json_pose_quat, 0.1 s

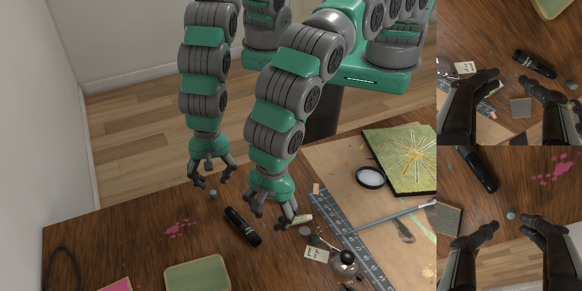R 722 -110 68, 0 0 -100, 50 -87 0, 34, tips 0 -26 146, 12 25 146, -12 25 147. L 782 57 76, -1 -2 -100, -9 -100 2, 31, tips 0 24 145, 12 -24 147, -12 -24 147. Camera 1246 208 710, -66 -37 -66, -43 90 -7
{"right": {"position": [0.722, -0.110, 0.068], "rotation": [0.001, -0.966, -0.258, 0.001], "gripper": 0.034, "thumb": [0.000, -0.026, 0.146], "index": [0.012, 0.025, 0.146], "middle": [-0.012, 0.025, 0.147]}, "left": {"position": [0.782, 0.057, 0.076], "rotation": [0.008, 0.999, -0.045, -0.004], "gripper": 0.031, "thumb": [0.000, 0.024, 0.145], "index": [0.012, -0.024, 0.147], "middle": [-0.012, -0.024, 0.147]}}

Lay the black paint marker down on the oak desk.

{"left": {"position": [0.766, 0.064, 0.071], "rotation": [0.006, 0.978, -0.210, -0.001], "gripper": 0.032, "thumb": [0.000, 0.025, 0.146]}}
